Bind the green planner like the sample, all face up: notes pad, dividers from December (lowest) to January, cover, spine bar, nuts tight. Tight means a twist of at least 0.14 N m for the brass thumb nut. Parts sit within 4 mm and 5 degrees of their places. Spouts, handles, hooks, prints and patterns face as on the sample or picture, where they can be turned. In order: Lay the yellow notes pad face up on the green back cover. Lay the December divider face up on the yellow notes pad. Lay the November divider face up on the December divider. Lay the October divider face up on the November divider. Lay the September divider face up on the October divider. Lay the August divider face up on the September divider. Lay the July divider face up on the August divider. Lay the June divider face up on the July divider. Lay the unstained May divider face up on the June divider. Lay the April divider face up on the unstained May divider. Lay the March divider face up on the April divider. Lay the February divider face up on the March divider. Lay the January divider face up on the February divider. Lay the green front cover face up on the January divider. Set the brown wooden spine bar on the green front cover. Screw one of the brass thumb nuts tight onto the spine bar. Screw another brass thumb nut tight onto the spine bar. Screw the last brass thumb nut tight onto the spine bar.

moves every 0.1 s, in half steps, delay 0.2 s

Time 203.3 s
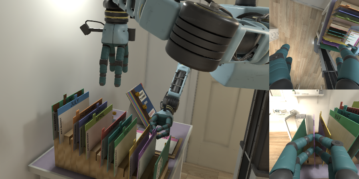C519 R529628487464521409407500536000t518494630i519506630m481506631r481495630e576560579 L489550420500600500511500599112t519566631i519434631m481434631r481566631e527514356

R505386509
R507372514
R508366516
R511368519
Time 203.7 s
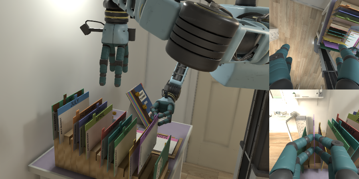C519 R530612488464522409407500537000t518494630i519506630m481506631r481495630e579550585 L489550420500600500511500599112t519566631i519434631m481434631r481566631e527514356

R514376523496502499500
R518400528489506498500
R524426534481512494500
R532458542474518492500
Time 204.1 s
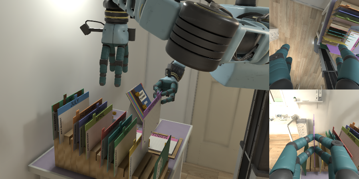C519 R531590492464521409407501537000t518495630i519506630m481506631r481495630e586534591 L489550420500600500511500599112t519566631i519434631m481434631r481566631e527514356

R536482549468524488500
R538500555466530487500
R539508558466532487500
R539510558466532487500
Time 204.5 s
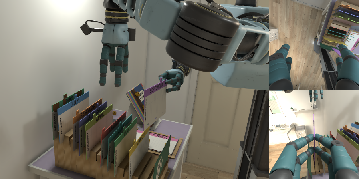C519 R536583499455511411412513546000t518495630i519506630m481506631r481495630e594524592 L489550420500600500511500599112t519566631i519434631m481434631r481566631e527514356

R541510556466530487500
R540512549465530485500
R539514546465530485500
R537518540465530485500
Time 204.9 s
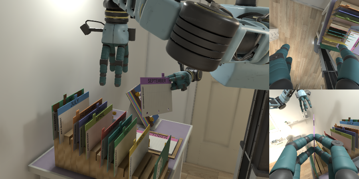C519 R542584510439498421424530557000t518495630i519506630m481506631r481495630e596522591 L489550420500600500511500599112t519566631i519434631m481434631r481566631e527514356

R537522534466530487500
R536524530466530487500
R537526527466530487500
R535526528465530485500
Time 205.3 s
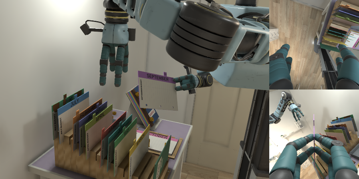C519 R548587517425489434438549562000t518495630i519506630m481506631r481495630e595526591 L489550420500600500511500599112t519566631i519434631m481434631r481566631e527514356

R535524528465528485500
R534524526465528485500
R534526524465530485500
R531532521465530485500
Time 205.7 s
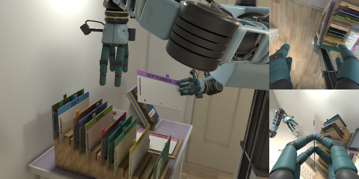C519 R554591523414485451454566559000t518495630i519506630m481506631r481495630e594534590 L489550420500600500511500599112t519566631i519434631m481434631r481566631e527514356

R526538519465530485500
R520548514468530486500
R514556510468530486500
R508560506465530485500
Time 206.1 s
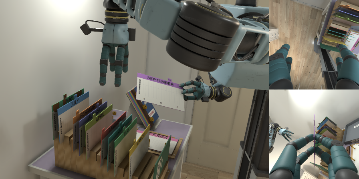C519 R558597527406485470471581551000t518495630i519506630m481506631r481495630e594544588 L489550420500600500511500599112t519566631i519434631m481434631r481566631e527514356

R506562504465530485500
R506568504467530484500e518558462
R506576504467530484500e532554459
R506588506469528483500e543552453
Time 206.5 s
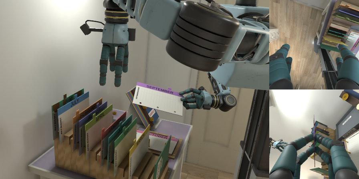C519 R559607529401489490486592536000t518495630i519506630m481506631r481495630e594555582 L489550420500600500511500599112t519566631i519434631m481434631r481566631e527514356

R507600508469528485500e541554448
R505610509474524486500e538554440
R505614509479520488500e533554436
R505602507484514491500
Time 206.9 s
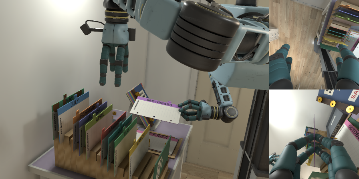C519 R560623531400497508499598520000t518495630i519506630m481506631r481495630e600565574 L489550420500600500511500599112t519566631i519434631m481434631r481566631e527514356

R504584505
R503558501
R502536499499502496500
R502518499t500521487m500467476r500530478
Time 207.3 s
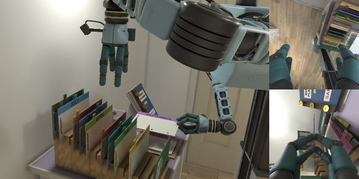C519 R561640532401502515504599511000t518495630i519506630m481506631r481495630e604574564 L489550420500600500511500599112t519566631i519434631m481434631r481566631e527514356

hold
hold
hold
R501500496
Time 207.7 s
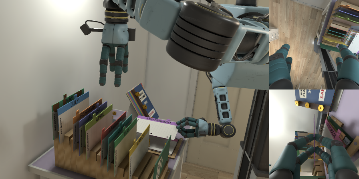C519 R560644532401504516505599510000t518495630i519506630m481506631r481495630e604576560 L489550420500600500511500599112t519566631i519434631m481434631r481566631e527514357

R498502488
R495506479
R491508474501502502500
R492510477
R495512485
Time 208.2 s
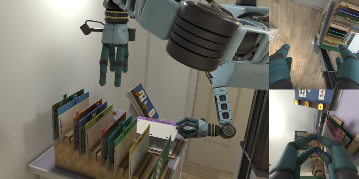C519 R560644531401504516506599510000t518495630i519506630m481506631r481495630e604577559 L489550420500600500511500599112t519566631i519434631m481434631r481566631e527514356

R499514492
R501514497
R502514499
R502516499497500499500
